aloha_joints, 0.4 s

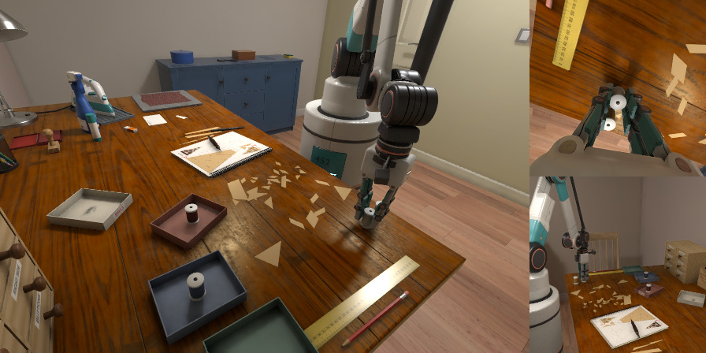R joints -23 33 160 0 90 40, 458 180 45, 0 0 -100, -30 -95 0, 25. Torso joints 65. Camera 990 154 425, -76 -36 -53, -45 89 5
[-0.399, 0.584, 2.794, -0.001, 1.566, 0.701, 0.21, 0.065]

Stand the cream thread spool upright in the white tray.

[-0.332, 0.431, 2.630, -0.001, 1.567, 0.635, 0.16, 0.065]
